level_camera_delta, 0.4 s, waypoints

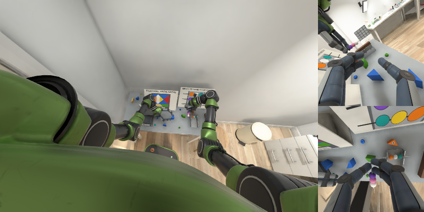R 252 827 372, -16 99 -2, 98 16 -12, 0, tips 0 -7 146, 12 8 147, -12 8 147. L 96 853 314, 93 20 -31, -37 60 -71, 32, tips 0 25 146, 12 -24 147, -12 -24 147. Base. Camera 957, 0 90 44, 100 0 0

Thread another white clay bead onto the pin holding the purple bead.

R507523478504448463500t500505498i500495498m500495498 L460513485555552514499i500500500m500500500 B500500500
